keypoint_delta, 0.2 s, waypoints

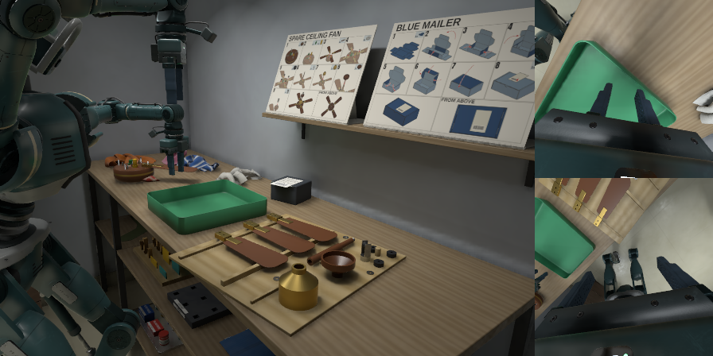R -210 54 891, 0 100 0, 10 0 -99, 110. L -333 348 1367, 0 100 2, 44 -2 90, 40. Base. Camera 477, 0 26 96, 100 -1 0

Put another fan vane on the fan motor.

R500500500 L534500444505500496499500500 B500500500
